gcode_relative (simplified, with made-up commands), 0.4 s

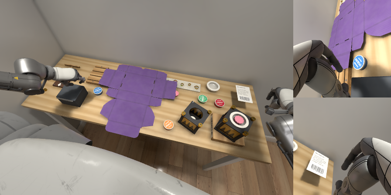R 625 -335 993, 30 -6 -95, 95 0 31, 14, tips 16 29 122, 18 72 124, 7 47 80, -11 43 71. L 406 582 925, 26 23 -94, -69 72 -2, 15, tips 16 -29 122, 18 -73 123, 7 -47 80, -11 -43 71. Base. Head 24 56. Camera 119 30 1510, 51 22 -83, 40 -92 0

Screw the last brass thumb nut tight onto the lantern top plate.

T1 G91 G1 X0.0 Y0.0 Z0.0 A0.0 B0.0 C0.0 S13.9
T2 G91 G1 X-27.1 Y91.0 Z-13.3 A-1.8 B0.8 C14.2 S15.0
